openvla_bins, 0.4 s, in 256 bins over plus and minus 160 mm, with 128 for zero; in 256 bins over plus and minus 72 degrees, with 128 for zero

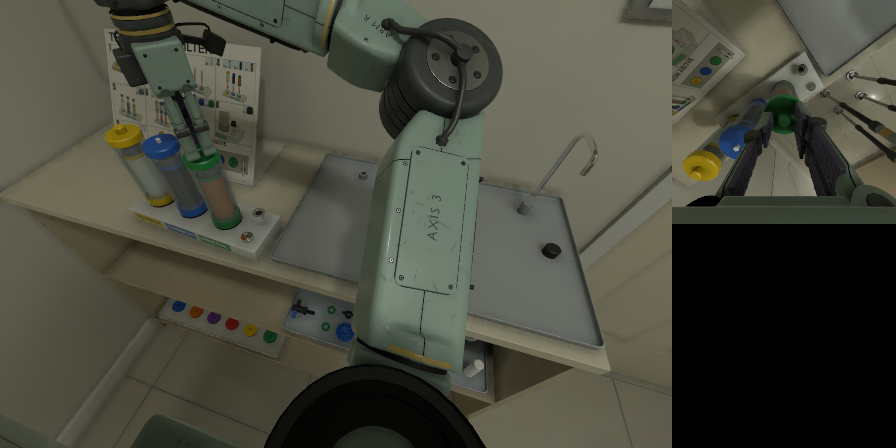R -224 -133 459, 0 66 75, 55 63 -55, 28. Base. Head 18 49. Camera 1328, 0 -66 -75

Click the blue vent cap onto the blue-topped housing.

166 107 124 128 101 97 67 128 128 128 128 128
